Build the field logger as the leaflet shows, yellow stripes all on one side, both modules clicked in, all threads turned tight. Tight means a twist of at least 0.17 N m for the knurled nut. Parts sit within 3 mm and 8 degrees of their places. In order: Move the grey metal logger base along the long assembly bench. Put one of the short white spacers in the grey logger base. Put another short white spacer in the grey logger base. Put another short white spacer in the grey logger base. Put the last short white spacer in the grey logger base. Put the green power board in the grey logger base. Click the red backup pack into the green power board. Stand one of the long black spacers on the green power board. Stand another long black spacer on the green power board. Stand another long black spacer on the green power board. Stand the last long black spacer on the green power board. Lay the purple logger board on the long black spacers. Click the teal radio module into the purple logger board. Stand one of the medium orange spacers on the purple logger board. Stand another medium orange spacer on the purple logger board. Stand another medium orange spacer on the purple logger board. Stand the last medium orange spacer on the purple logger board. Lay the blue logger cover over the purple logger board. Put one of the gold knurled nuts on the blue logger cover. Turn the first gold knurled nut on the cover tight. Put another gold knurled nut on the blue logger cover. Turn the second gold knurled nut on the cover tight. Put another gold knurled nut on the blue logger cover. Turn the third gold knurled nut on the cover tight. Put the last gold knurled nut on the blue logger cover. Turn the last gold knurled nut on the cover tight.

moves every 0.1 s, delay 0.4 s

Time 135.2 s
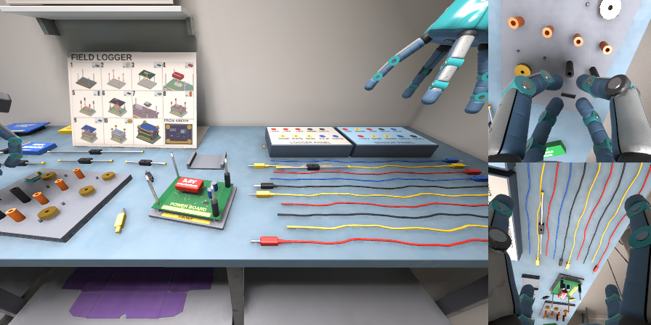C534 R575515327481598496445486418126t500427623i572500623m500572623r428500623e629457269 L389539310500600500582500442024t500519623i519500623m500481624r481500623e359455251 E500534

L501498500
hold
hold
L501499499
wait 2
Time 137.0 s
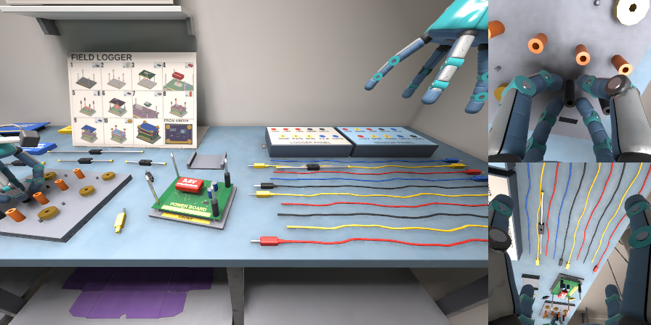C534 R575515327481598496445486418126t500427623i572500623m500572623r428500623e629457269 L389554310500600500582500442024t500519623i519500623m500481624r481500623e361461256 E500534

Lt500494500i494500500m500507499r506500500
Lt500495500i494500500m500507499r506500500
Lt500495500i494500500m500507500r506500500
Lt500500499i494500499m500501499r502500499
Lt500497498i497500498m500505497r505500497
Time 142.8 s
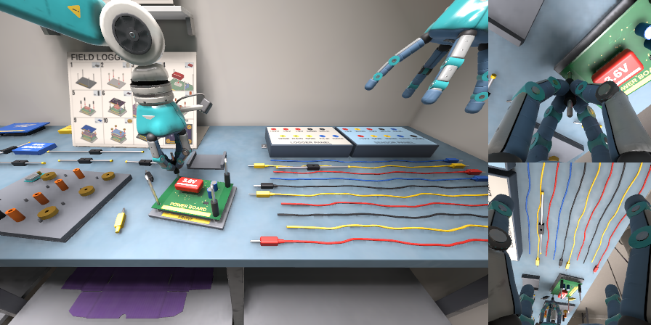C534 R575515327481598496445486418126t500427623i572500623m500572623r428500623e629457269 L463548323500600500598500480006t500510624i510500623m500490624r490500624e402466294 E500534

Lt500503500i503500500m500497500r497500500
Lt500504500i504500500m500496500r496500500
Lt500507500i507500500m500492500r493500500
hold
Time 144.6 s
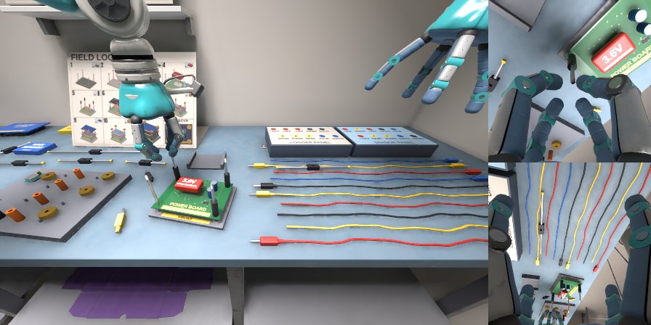C534 R575515327481598496445486418126t500427623i572500623m500572623r428500623e628457269 L458537322500600500598500479024t500518623i519500623m500481623r481500623e397460291 E500534

L449499483500505500500
L450499482500505500500
L450498482500505500500
L450499483500505500500
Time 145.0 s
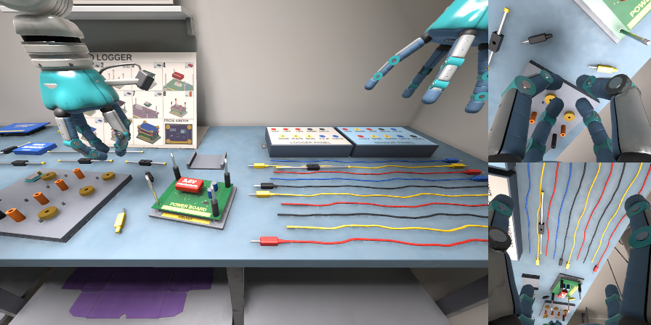C534 R575515327481598496445486418126t500427623i572500623m500572623r428500623e629457269 L437534315500600500596500471023t500518623i519500623m500482623r481500623e379455279 E500534

L449499484500505501500
L451500484499505501500
L455502484499505500500
L469509489
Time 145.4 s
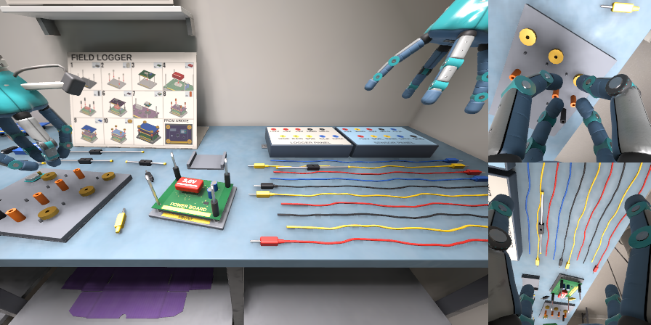C534 R575515327481598496445486418126t500427623i572500623m500572623r428500623e629457269 L414534308500600500593500464023t500518623i519500623m500482623r481500623e365453262 E500534

L483515494500502500500
L494511498
hold
hold
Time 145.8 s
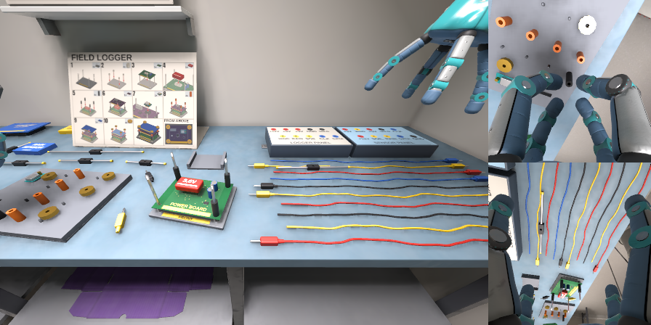C534 R575515327481598496445486418126t500427623i572500623m500572623r428500623e629457269 L393535301500600500590500457023t500518623i519500623m500482623r481500623e358451245 E500534

L500499499
L500501499
L499510499
L499519499e501505507
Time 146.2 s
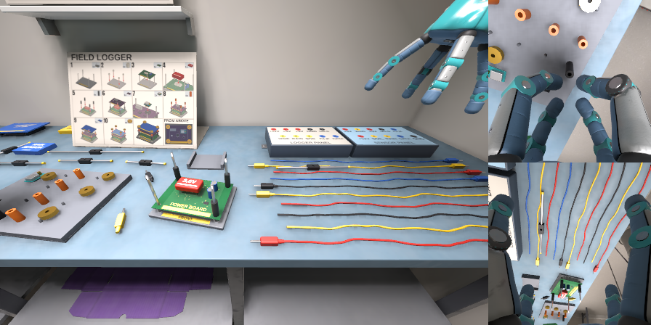C534 R575515327481598496445486418126t500427623i572500623m500572623r428500623e629457269 L388540300500600500589500455023t500518623i519500623m500482623r481500623e357453244 E500534

L498524499e502508510
L499524499e502509510
L500520499
L500514499
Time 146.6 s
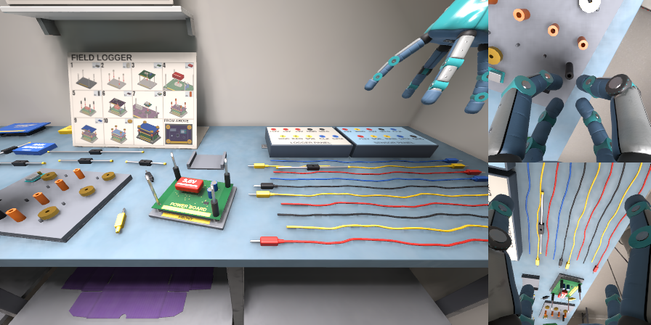C534 R575515327481598496445486418126t500427623i572500623m500572623r428500623e629457269 L388542300500600500589500455023t500518623i519500623m500482623r481500623e357453244 E500534

L500507499
hold
hold
Lt500497500i495500499m500503500r504500500
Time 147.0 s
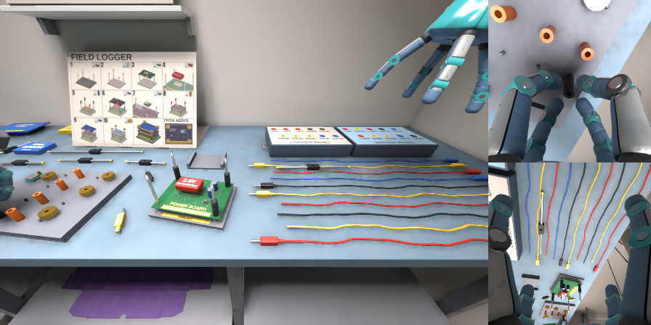C534 R575515327481598496445486418126t500427623i572500623m500572623r428500623e629457269 L388552300500600500589500455023t500518623i519500623m500482623r481500623e358457249 E500534

Lt500496500i494500499m500504500
Li495500500m500504500r505500500
Lt500496500i496500500m500505500r505500500
Lt500496500i496500500m500505500r505500500
Lt500496500i495500500m500505500r505500500
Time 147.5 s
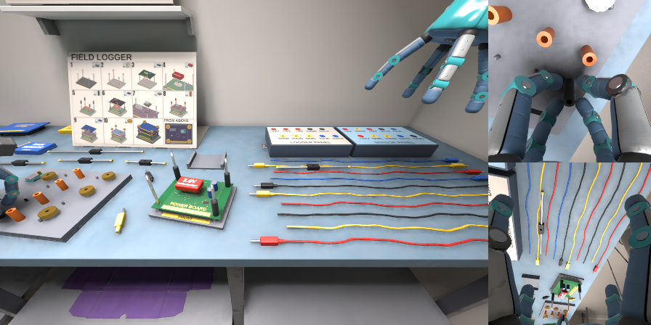C534 R575515327481598496445486418126t500427623i572500623m500572623r428500623e629457269 L388554300500600500589500455023t500518623i518500623m500482623r482500623e358458249 E500534

Lt500496500i495500500m500505500r505500500
Lt500496500i497500500m500505500r503500500
Lt500499499i497500498m500503498r504500498
Lt500496497i491500495m500508495r509500495
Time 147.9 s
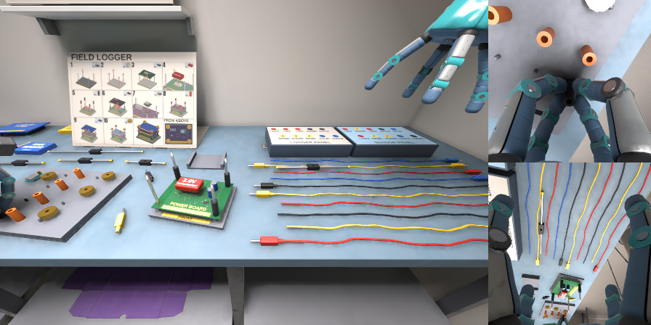C534 R575515327481598496445486418126t500427623i572500623m500572623r428500623e629457269 L388554300500600500589500455013t500513623i513500623m500487623r487500623e358458249 E500534

Lt500492495i487500492m500513492r514500492
Li486500492m500513492r514500492
Lm500512493r513500492
Li487500493
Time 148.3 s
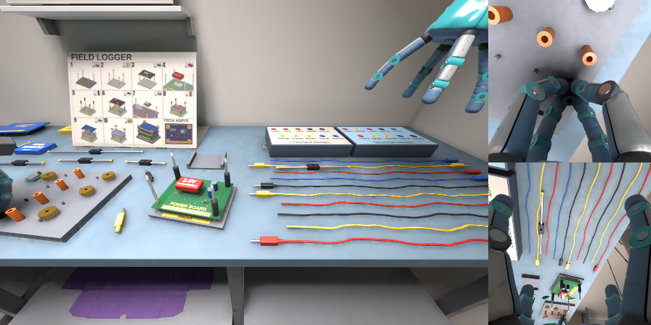C534 R575515327481598496445486418126t500427623i572500623m500572623r428500623e629457269 L388554300500600500589500455008t500511623i511500624m500489624r489500624e358458249 E500534

hold
hold
L500487499
L500473500
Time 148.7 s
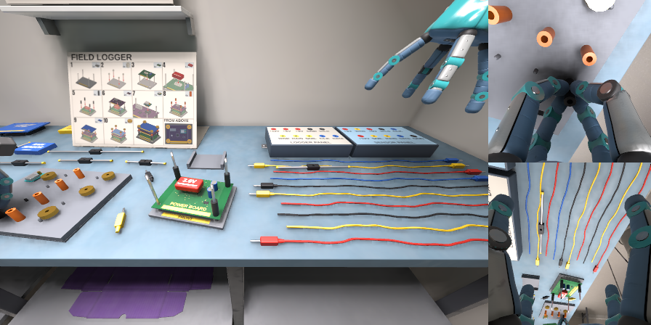C534 R575515327481598496445486418126t500427623i572500623m500572623r428500623e629457269 L388554300500600500589500455006t500510622i510500623m500490623r490500623e358458249 E500534

L501460500
L504453500
L515455500500498500500
L529462501500496500500
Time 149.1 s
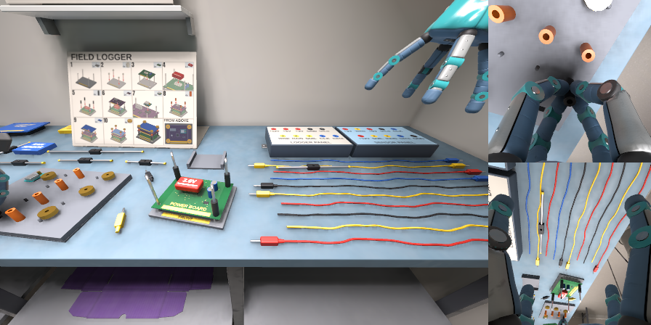C534 R575515327481598496445486418126t500427623i572500623m500572623r428500623e629457269 L388551299500600500589500455006t500510622i510500623m500490623r490500623e358457248 E500534

L542477503500495500500
L550491504500495500500e512498531
L552498503500495500500
L553499503500494500500
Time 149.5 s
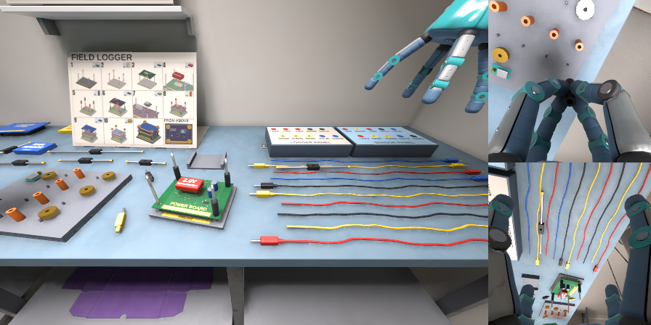C534 R575515327481598496445486418126t500427623i572500623m500572623r428500623e629457269 L392532300500600500590500457006t500510622i510500623m500490623r490500623e357451243 E500534

L554499503500494500500
L553499503500494500500
L552499503500494500500e530501539
L552498503501494499500
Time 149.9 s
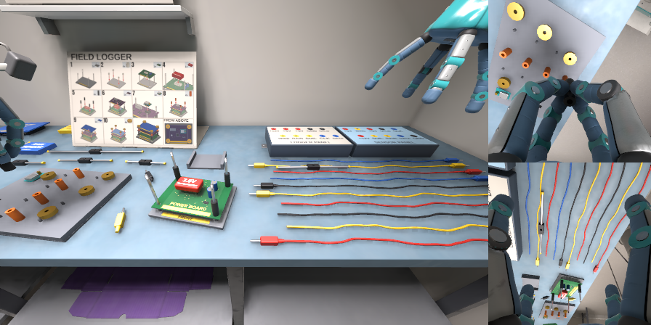C534 R575515327481598496445486418126t500427623i572500623m500572623r428500623e629457269 L414528301500600500593500464006t500510622i510500623m500490623r490500623e362449254 E500534

L552498502501495499500
L549500502500495500500
L537504502500496500500
L524506501500497500500
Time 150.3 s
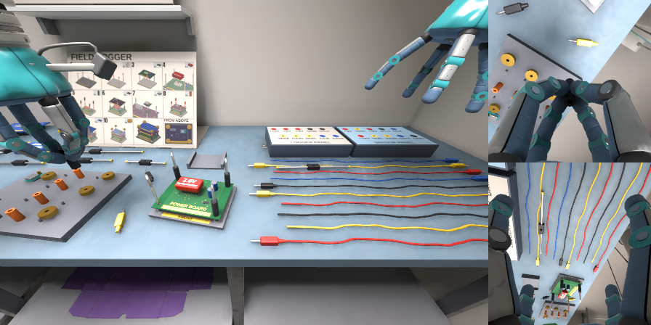C534 R575515327481598496445486418126t500427623i572500623m500572623r428500623e629457269 L438528303500600500596500473006t500510622i510500623m500490623r490500623e374451272 E500534

L511504499
L503501499
hold
hold
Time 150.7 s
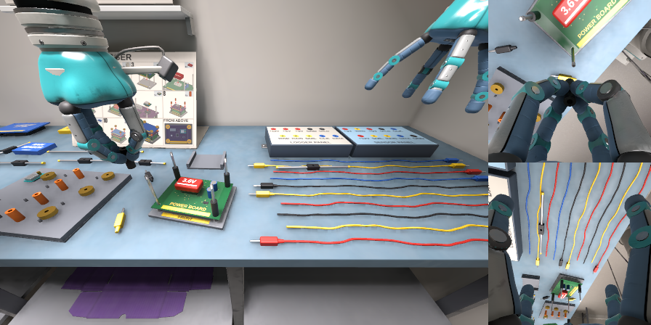C534 R575515327481598496445486418126t500427623i572500623m500572623r428500623e628457269 L457530304500600500598500479006t500510622i510500623m500490623r490500623e389453286 E500534

L500503500
L501507501
L501507501
L501506500t500492496i487501493r512501494
L501505499e501500501
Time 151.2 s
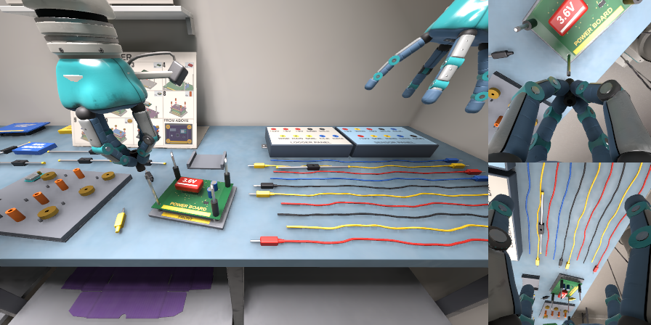C534 R575515327481598496445486418126t500427623i572500623m500572623r428500623e629457269 L459531304500600500598500480006t500510622i510500623m500490623r490500623e392455288 E500534

L500505499
Li487501493r513501493
hold
hold
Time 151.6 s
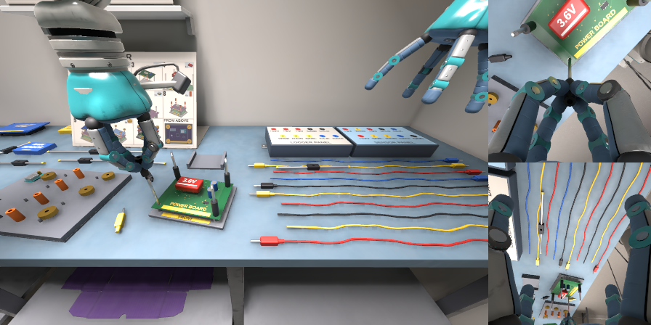C534 R575515327481598496445486418126t500427623i572500623m500572623r428500623e629457269 L459534304500600500598500480006t500510622i510500623m500490623r490500623e393457289 E500534

L500509499
L500520499
L500527499
L500528499
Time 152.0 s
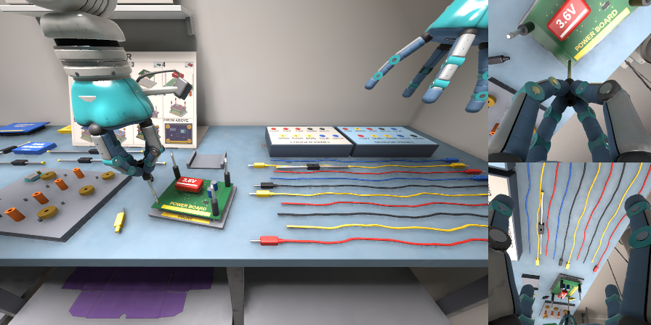C534 R575515327481598496445486418126t500427623i572500623m500572623r428500623e629457269 L459535304500600500598500480006t500510622i510500623m500490623r490500623e393457289 E500534

L500523499
L500516499t500494497i490501495m500508496r510501495
L500508499t500498499i497500499m500503499r503500499
L500502499t500501500i501500500m500499500r499500500
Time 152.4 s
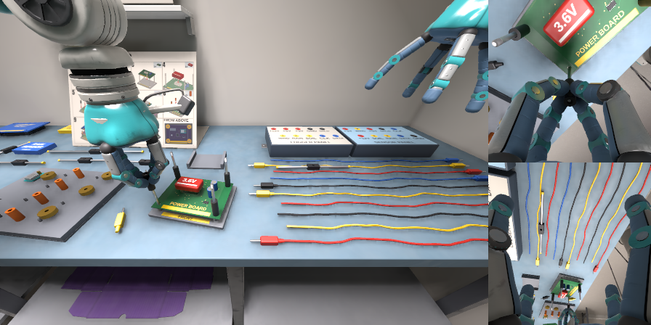C534 R575515327481598496445486418126t500427623i572500623m500572623r428500623e629457269 L459543305500600500598500480006t500510622i510500623m500490623r490500623e394462290 E500534

Lt500502500i502500500m500498500r498500500
Lt500503500i503500500m500497500r497500500
Lt500504500i504500500m500496500r496500500
Lt500506500i507500500m500494500r493500500
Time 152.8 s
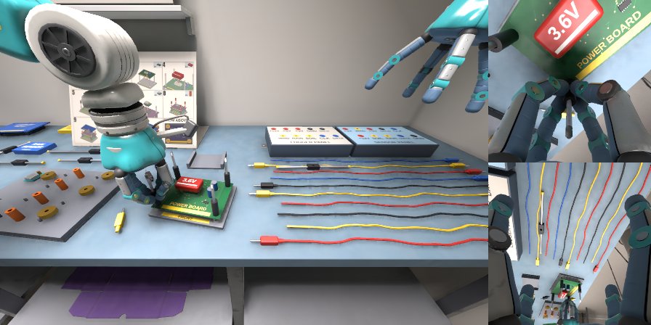C534 R575515327481598496445486418126t500427623i572500623m500572623r428500623e629457269 L459551305500600500598500480007t500510623i510500623m500490623r490500623e395467291 E500534

hold
Li504500500m500496500
hold
hold
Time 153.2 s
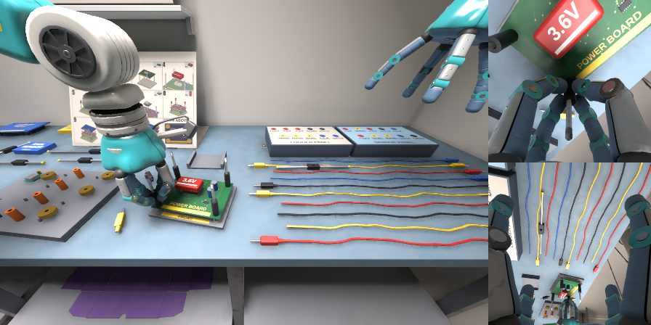C534 R575515327481598496445486418126t500427623i572500623m500572623r428500623e629457269 L459552305500600500598500480013t500513623i513500623m500487623r487500623e395467291 E500534

hold
R508499499500510498500 L500485499
R517499500499521496500 L499469499
R525498500498529494500 L497458498
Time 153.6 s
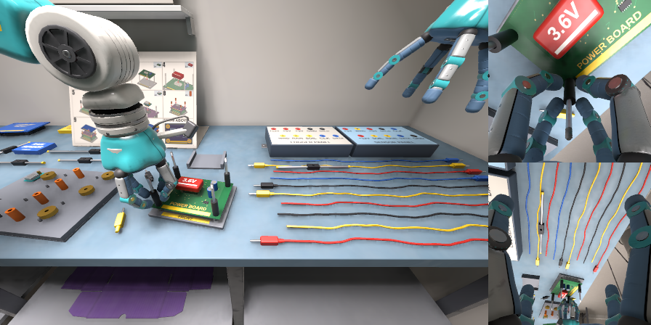C534 R575515327481598496445486418126t500427623i572500623m500572623r428500623e629457269 L459552305500600500598500480023t500518623i518500623m500482623r481500623e395467291 E500534

R529498501498535493500 L493453497500498500500e487470490
R530499501499539492500 L485459496500486500500e483473486
R529502501499539492500 L480470494500471500500e479479483
R525509501498532494500 L476480492500461500500e477485481
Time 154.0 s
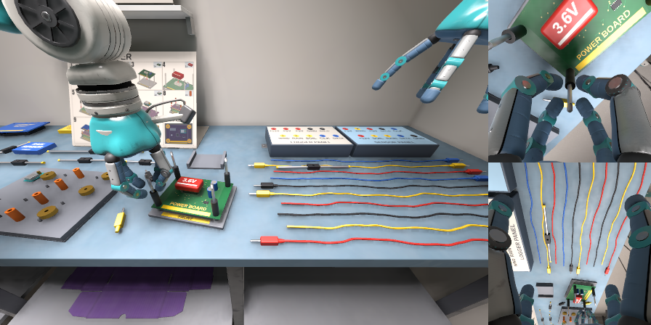C534 R581515327485599498428488431126t500427623i572500623m500572623r428500623e630456268 L459543304500600500598500480023t500518623i518500623m500482623r481500623e394463290 E500534

R519516501498524496500 L473485492500455500500e476489479
R511519500499514497500 L470490491500453500500e476492477
R505517500 L468492490500453500500e475493474
R502509499 L467493490500453500500e476494472
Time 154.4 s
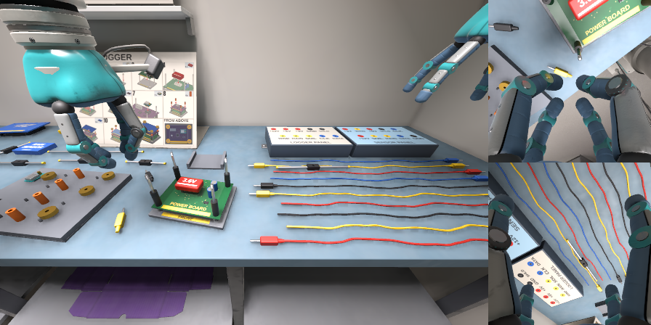C534 R594516328497600501402497481126t500427623i572500623m500572623r428500623e632454264 L452528302500600500599500510023t500518623i518500623m500482623r481500623e387452284 E500534

L467493490500452500500e476495470
R500499499 L467493490500452500500e478495469
L466493490500453500500e481495468
L466493490500453501500
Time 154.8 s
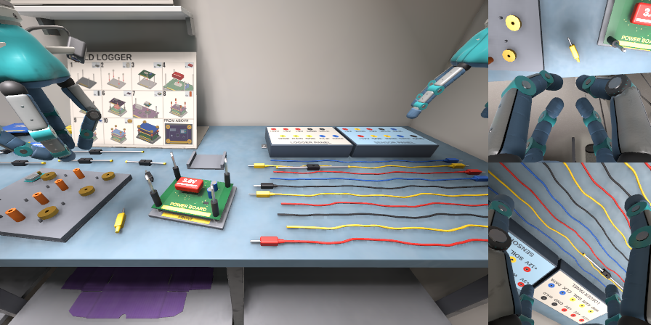C534 R599524328500600500400500499126t500427623i572500623m500572623r428500623e632456264 L438524299500600501569499573023t500518623i518500623m500482623r481500623e376448274 E500534

L467493490499453501500
L467493490500452500500
L467493490500453500500
L467493490500453500500
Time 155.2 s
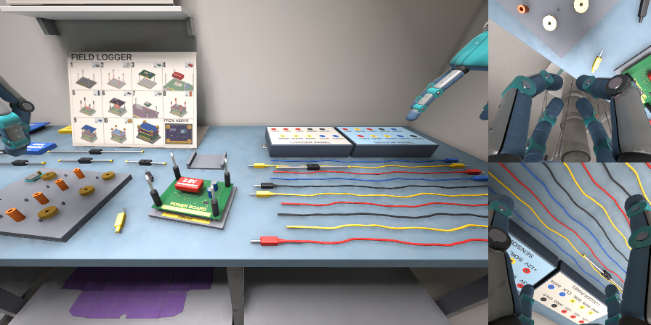C534 R599525328500600500400500498126t500427623i572500623m500572623r428500623e632457264 L423521295500600501503499600023t500518623i518500623m500482623r481500623e366446259 E500534

L466493490500455499500t500505500i504500500m500495500r496500500
L461493489501471494500t500513500i513500500m500487500r488500500
L457492488502488489500t500521500i521500500m500479500r480500500
L463493488503496489500t500525500i526500500m500474500r474500500
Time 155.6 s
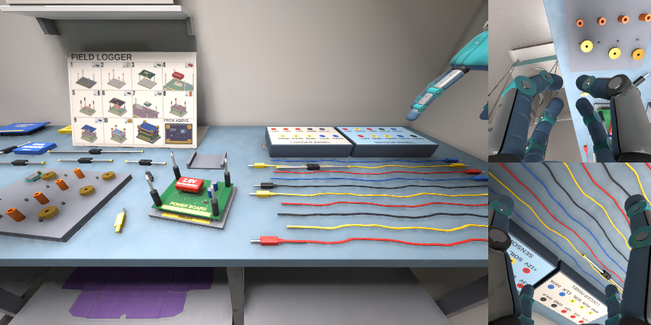C534 R599524328500600500400500498126t500427623i572500623m500572623r428500623e632457264 L408519291500600500436500577023t500518623i518500623m500482623r481500623e359445244 E500534

L474495491503500491500t500527500i529500500m500471500r471500500
L486496496t500528500i529500499m500471499r470500499
Li521500499m500479499
L500499500500500500500
